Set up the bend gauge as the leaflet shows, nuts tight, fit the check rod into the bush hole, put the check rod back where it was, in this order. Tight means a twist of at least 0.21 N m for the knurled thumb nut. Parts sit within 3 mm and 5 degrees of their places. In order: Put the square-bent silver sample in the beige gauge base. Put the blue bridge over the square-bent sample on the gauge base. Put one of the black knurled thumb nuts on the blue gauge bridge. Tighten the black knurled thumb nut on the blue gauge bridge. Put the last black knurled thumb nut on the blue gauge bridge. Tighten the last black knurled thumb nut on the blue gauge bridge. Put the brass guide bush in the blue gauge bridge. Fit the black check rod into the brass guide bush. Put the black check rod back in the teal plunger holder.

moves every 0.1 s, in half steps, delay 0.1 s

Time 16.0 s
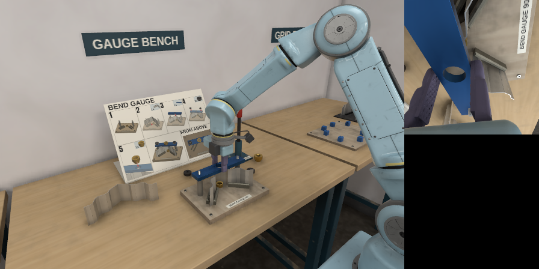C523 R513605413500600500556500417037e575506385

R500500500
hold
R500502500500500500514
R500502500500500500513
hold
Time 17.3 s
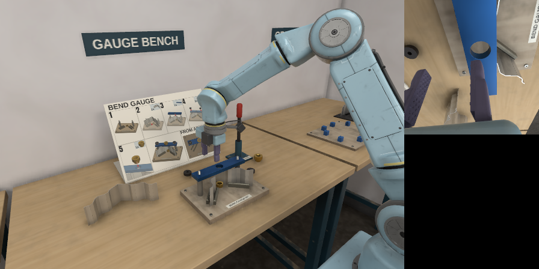C523 R506598420500600500563500422050e573508387

R428522571500482500500
R436548564500484500500
R451572549500488500500
R464582536502490501500
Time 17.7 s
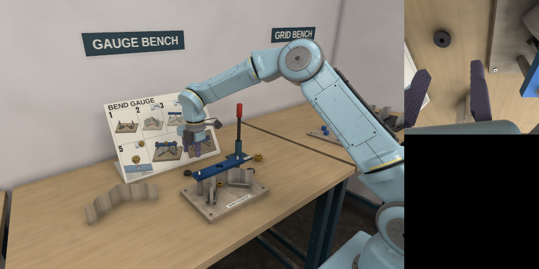C523 R491604434500600500572499431050e561522398

R478572522502494501500
R487552513502496501500
R493528505
hold
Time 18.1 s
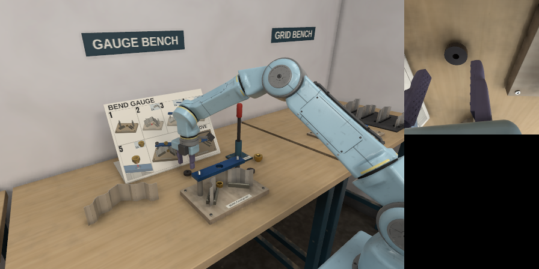C523 R486618439500600500576500435050e554534405

R500500500
hold
hold
hold
R500516500
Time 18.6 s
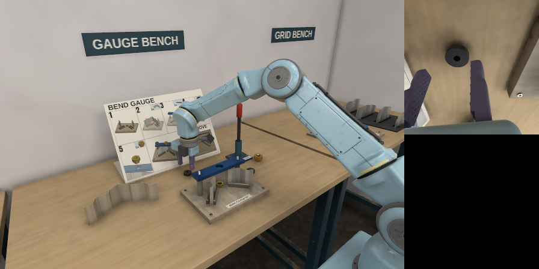C523 R486618439500600500576500434050e554534405

R499534502
R496540503
R496532503
R497518501
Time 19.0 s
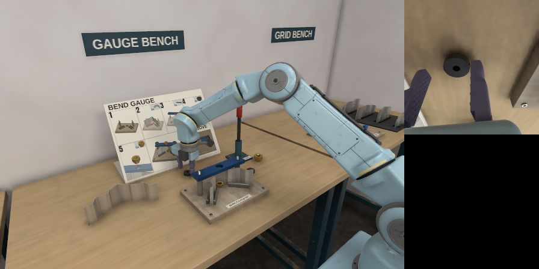C523 R486624439500600500576500434050e552536406

hold
hold
R500500500500500500460
R499500502500500500460
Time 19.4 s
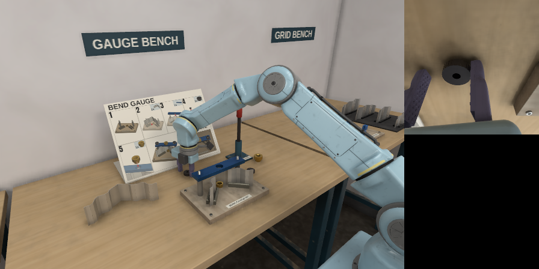C523 R486626439500600500575500434050e552538407

R497500501500500500460
R497500501498500499462
R500500500
hold
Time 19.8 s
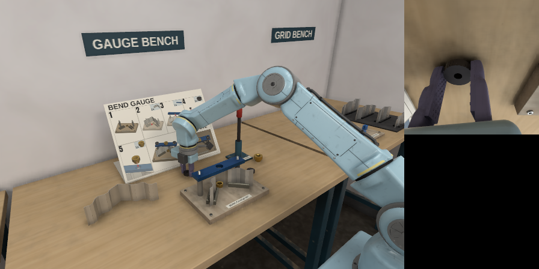C523 R485626439501600500576499434029e551538407

hold
R501472498500492500500
R504440493500480500500e522472493
R507414481502456501500
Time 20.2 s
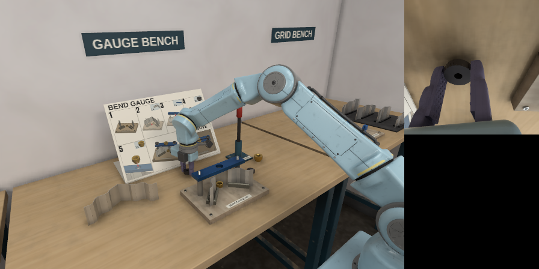C523 R485622439501600500578499438029e552537407

R513404471500430500500
R515404456500418500500
R519412449500414500500
R525432432498414499500
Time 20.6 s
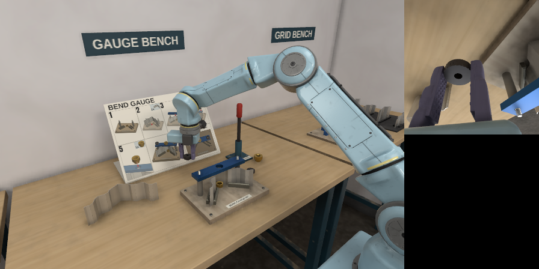C523 R488602431500600501599501485029e560526402

R532454420499418497500
R534478416499430497500
R531498421498442499500
R524510440498458499500
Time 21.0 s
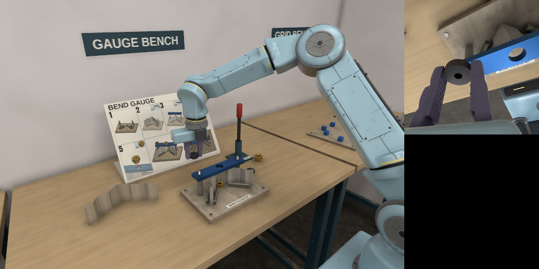C523 R496594413500600500589500546029e571514394

R515510461500474500500
R505508482500488500500
hold
R500502500
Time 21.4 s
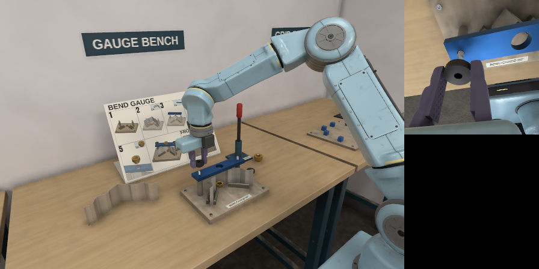C523 R497595408500600501583500556029e572512393

hold
hold
R500510500
R500520500
R500522500
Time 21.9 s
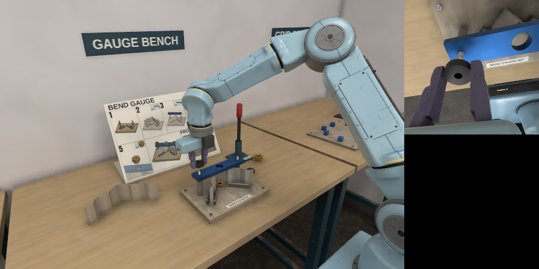C523 R498596408500600501583500556029e572512393

R500516500
R500512500501500503500
R500512500
R500508500500500500500
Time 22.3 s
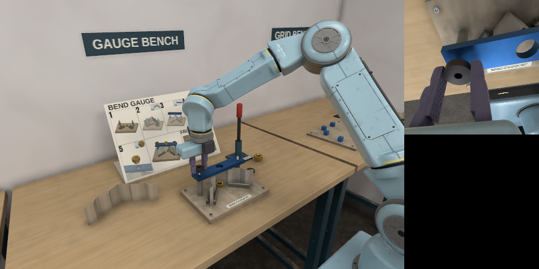C523 R498600408499600501583500556029e571514395

hold
hold
R501502498498510499500
R502502496498526499500
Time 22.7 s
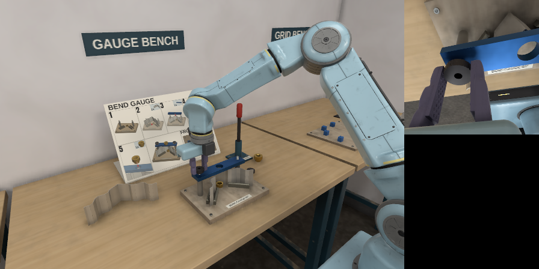C523 R498601408499600501583500555029e571514395

R504502493499556497500
R504502488500588500500
R502502487500602500500
R500502487500604500500
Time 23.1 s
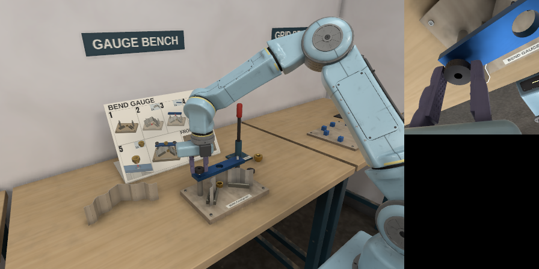C523 R498601406500600500600500509029e570512391

R497502487500606500500
R495502488500604500500
R492502489500604500500e484496478
R489502490500608500500
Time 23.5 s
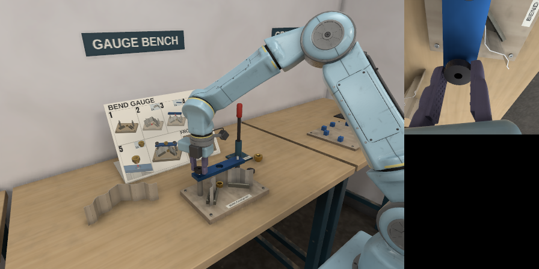C523 R497601403500600500570500429029e566509383

R488502492500610500500
R487502495500610500500
R486502497500610500500
R486502502502610501500
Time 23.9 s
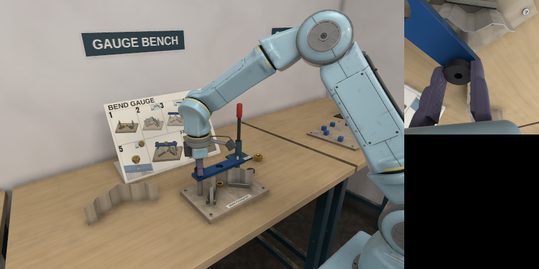C523 R495601402500600500495500400029e562509378

R487502504502610501500
R487502507500612500500
R488502510500612500500
R492502512500616500500
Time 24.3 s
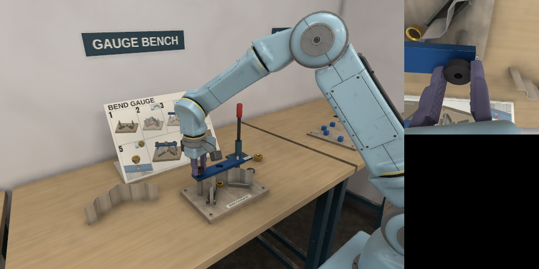C523 R492601403500600500429500429029e558509374

R494502512500616500500
R497502514500614500500
R499502515500616500500
R504504513501614498500
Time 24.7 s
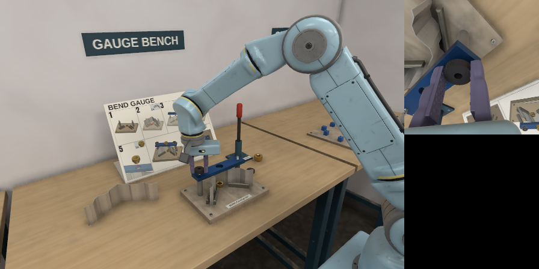C523 R491601406500600500400500508029e554510370

R507504513500616500500
R510504512500616500500
R511504510499614497500
R512504506499612497500
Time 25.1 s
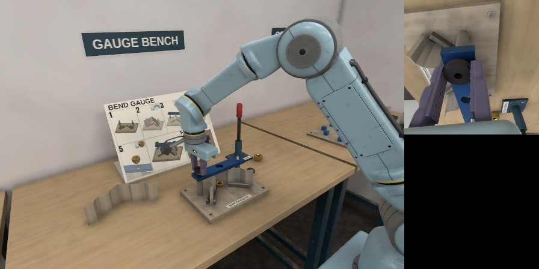C523 R492601408500600500443500582029e550510365

R514504503500612500500
R515504501500616500500
R514504498499612497500
R511504496499588497500
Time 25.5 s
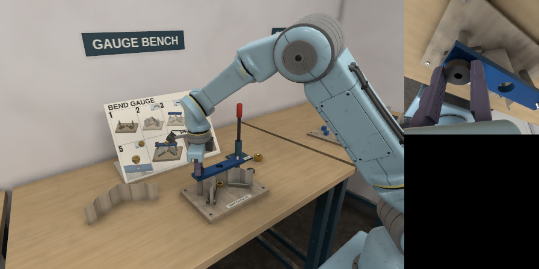C523 R495601409500600500524500597029e547511359

R508504497500562500500
R505504498500530500500
hold
hold
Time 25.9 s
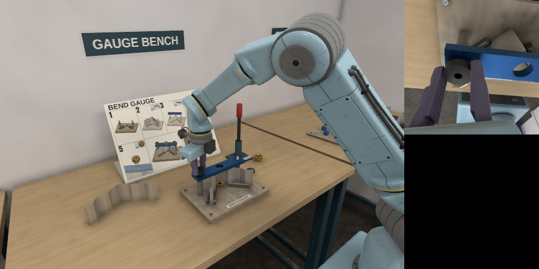C523 R496601408500600500559500581029e545511355

R500504500500500500515
R500504500500500500509
hold
hold
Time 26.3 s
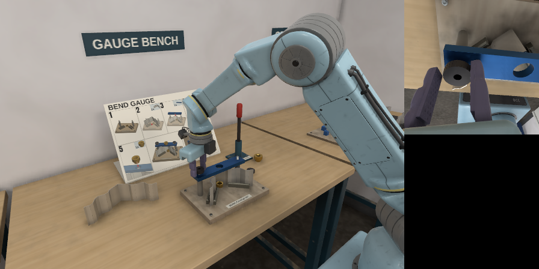C523 R497601409500600500559500581038e545511355

R500500500500488500500
R496500504500448500500
R490498511500408500500
R485498508500392500500
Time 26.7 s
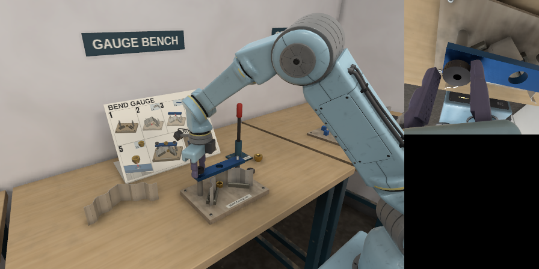C523 R496601410500600500526500596038e547511358

R484498501500388500500
R484498496500386500500
R485500495500386500500
R485500490500388500500
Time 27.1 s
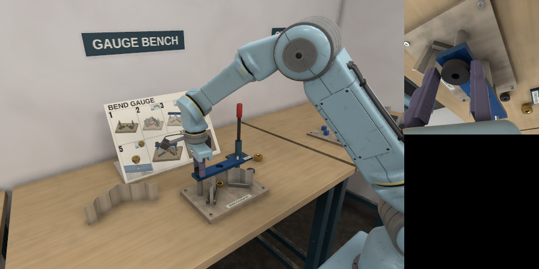C523 R493601409500600500454500589038e549511363

R488500487500390500500
R492500485500388500500
R495500484498388499500e518498527
R499500484498390499500
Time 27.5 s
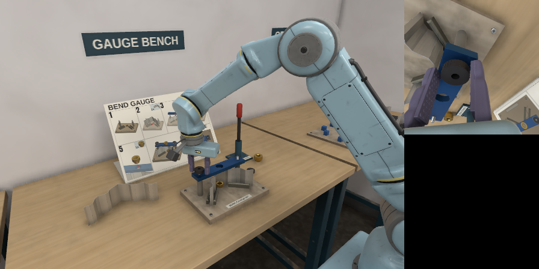C523 R490601406500600500401500514038e552510369

R504500484500388500500
R505500482500386500500
R508500484500386500500
R513500488500388500500
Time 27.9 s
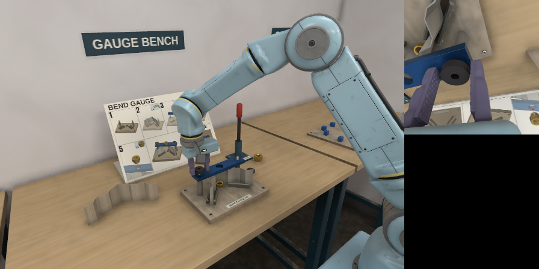C523 R491601402500600500424500435038e557509373

R513498491500390500500
R514500494500390500500
R517502497500390500500
R518500500498390499500
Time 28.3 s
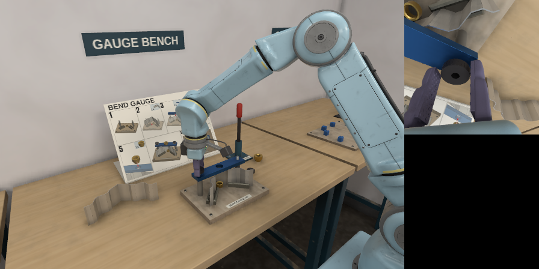C523 R495601401500600500498500400038e562508377

R516500504498394499500
R514500507500394500500
R513500509500394500500
R512500513500394500500
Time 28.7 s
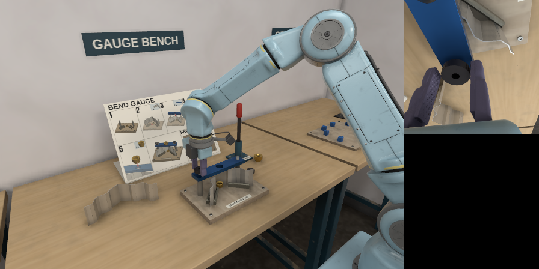C523 R497601402500600500564500423038e565508381

R508500515500396500500
R503500513500410500500e514512534
R497500510498434499500
R498500508498462499500
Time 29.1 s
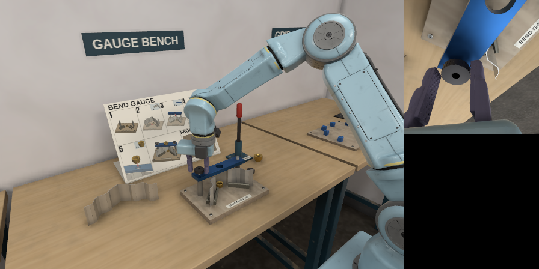C523 R499601405500600500599500488038e570511389

R499500502500486500500
hold
hold
R500500500500510500462
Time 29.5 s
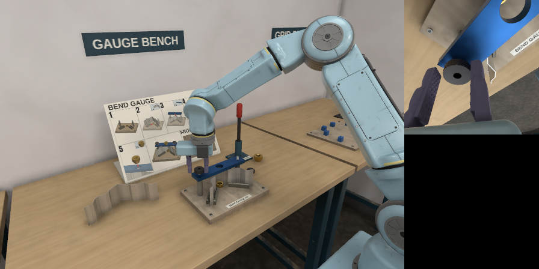C523 R498601405500600500600500494038e570511390

R499500497500526500500
R496500494500558500500
R496502489500588500500
R492502489502602501500
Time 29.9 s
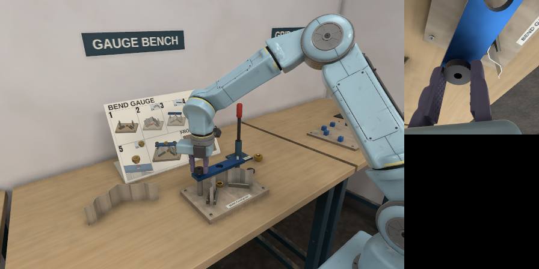C523 R498601404500600500593500464029e569511388

R492502489502606501500
R488502492500608500500
R488502494500608500500
R486502497502610501500
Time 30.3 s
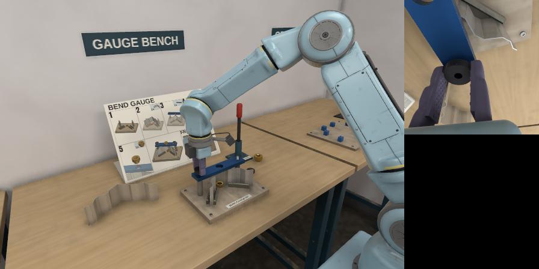C523 R496601402500600500539499408029e565509382

R485502499502610501500
R486502502502612501500
R487502504502610501500
R489502508500610500500
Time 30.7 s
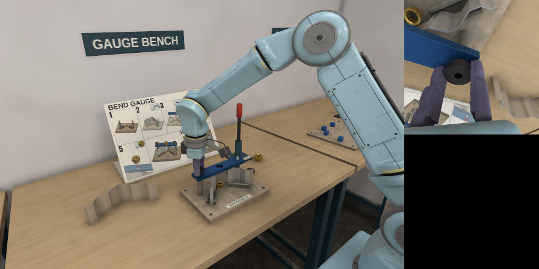C523 R493601402500600500459500409029e560509376

R490502511500612500500
R492502512501608498500
R495502513501610498500
R497502514500610500500
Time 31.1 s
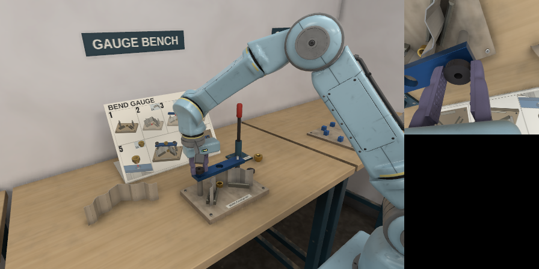C523 R491601404500600500405500469029e555509372

R500502513500610500500
R503502515501612498500
R506502514501610498500
R510502512501608498500
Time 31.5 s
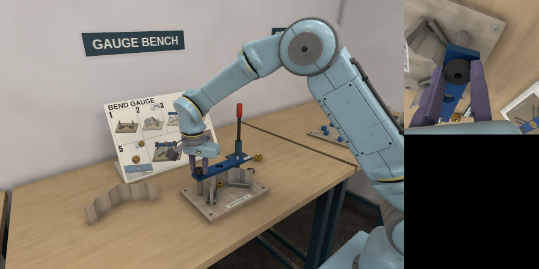C523 R491601407500600500413500550029e552510367

R511502510501610498500
R512502506500612500500
R513502505500608500500
R515502501499610497500
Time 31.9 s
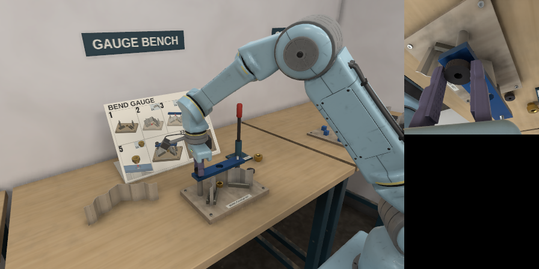C523 R494601409500600500488500599029e548511361

R514502498499608497500
R513502497500590500500
R508502497500568500500e496502487
R505502498500540500500
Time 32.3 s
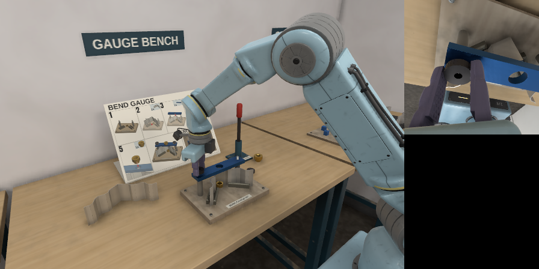C523 R496601409500600500554500584029e546511356

hold
hold
R500502500500498500515
R500502500500498500509
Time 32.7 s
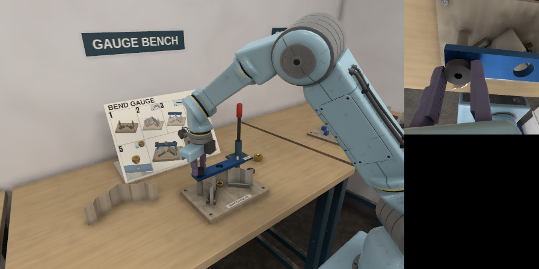C523 R496601408500600500559500581029e546511355

hold
hold
R500500500500496500500
R496500504500462500500
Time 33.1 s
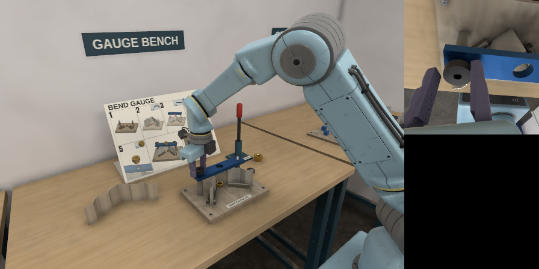C523 R497601409500600500559500581038e546511355

R491500509500418500500
R487500509500394500500
R485500503500388500500
R483498498500388500500
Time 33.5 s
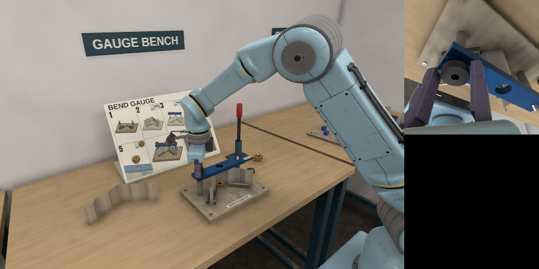C523 R494602410500600500500500600038e547511360

R485500495500390500500
R485500490500388500500
R488500489498388499500
R491500487498390499500
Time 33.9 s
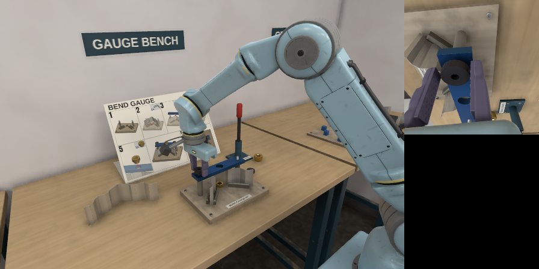C523 R491601408500600501426500567038e550511366

R495500484500388500500
R497500483500388500500
R500500482500390500500
R504500484500388500500
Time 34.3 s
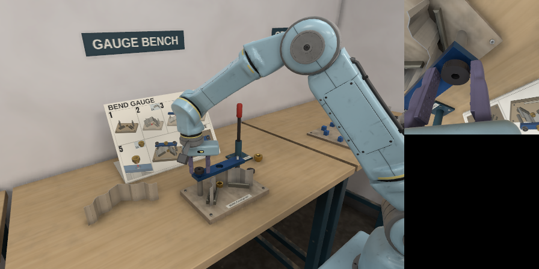C523 R490602405500600500401500489038e553510370

R508498484500388500500
R511500488500390500500
R513500491500390500500
R517500493498388499500
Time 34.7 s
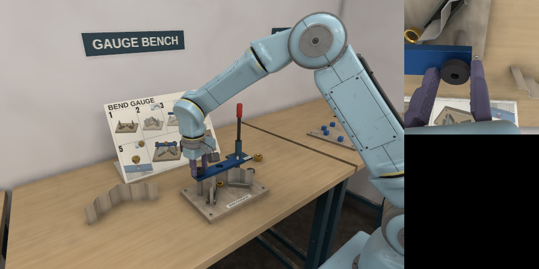C523 R492601402500600500442500418038e557509373

R518500496498388499500
R516500499500390500500e526500529
R517500502500394500500
R514500507500396500500
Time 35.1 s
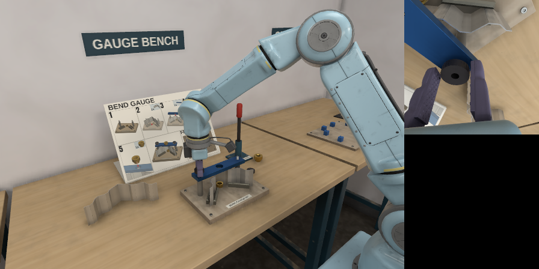C523 R496601401500600500523500403038e563509379

R513502509500394500500
R512502511500394500500
R511500514500394500500
R504498513500406500500
